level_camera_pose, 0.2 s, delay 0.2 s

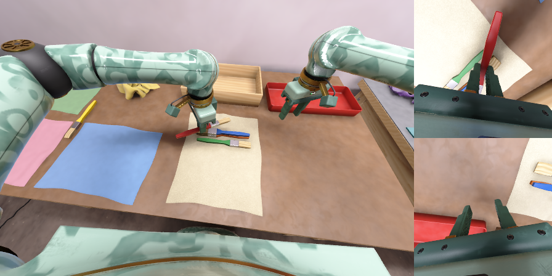R 281 381 342, 1 100 -1, -96 0 -28, 45. L -19 405 303, -1 100 0, -39 0 92, 12. Base. Camera 480, 0 84 54, 100 0 0
R570595335501600499404500472045 L495601326499600500461500592012 B500500500

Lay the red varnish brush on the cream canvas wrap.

L502602324499600500488500599009
